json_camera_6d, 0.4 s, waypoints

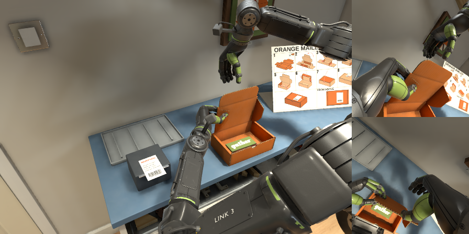R 199 -134 815, 20 95 26, -38 -17 91, 58, tips 15 10 124, 21 83 125, 4 83 125, -12 84 121, -27 85 109. L 169 -17 825, 82 -15 55, 49 67 -55, 1, tips 16 -34 123, 21 -51 126, 7 -49 124, -12 -48 120, -27 -49 110. Base. Camera 620, -4 -81 -58
{"right": {"position": [0.199, -0.134, 0.815], "rotation": [-0.903, 0.277, -0.329, -0.382, -0.167, 0.909], "gripper": 0.058, "thumb": [0.015, 0.010, 0.124], "index": [0.021, 0.083, 0.125], "middle": [0.004, 0.083, 0.125], "ring": [-0.012, 0.084, 0.121], "little": [-0.027, 0.085, 0.109]}, "left": {"position": [0.169, -0.017, 0.825], "rotation": [0.286, -0.723, -0.629, 0.493, 0.673, -0.551], "gripper": 0.001, "thumb": [0.016, -0.034, 0.123], "index": [0.021, -0.051, 0.126], "middle": [0.007, -0.049, 0.124], "ring": [-0.012, -0.048, 0.120], "little": [-0.027, -0.049, 0.110]}, "base": [0.000, 0.000, 0.000]}

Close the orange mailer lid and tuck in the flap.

{"right": {"position": [0.201, -0.113, 0.834], "rotation": [-0.906, 0.274, -0.323, -0.376, -0.169, 0.911], "gripper": 0.058, "thumb": [0.015, 0.010, 0.124], "index": [0.021, 0.083, 0.125], "middle": [0.004, 0.082, 0.125], "ring": [-0.012, 0.084, 0.121], "little": [-0.027, 0.085, 0.109]}, "left": {"position": [0.169, -0.017, 0.825], "rotation": [0.287, -0.723, -0.629, 0.493, 0.674, -0.550], "gripper": 0.000, "thumb": [0.018, -0.061, 0.111], "index": [0.018, -0.027, 0.113], "middle": [0.005, -0.038, 0.118], "ring": [-0.012, -0.046, 0.119], "little": [-0.027, -0.049, 0.110]}, "base": [0.000, 0.000, 0.000]}
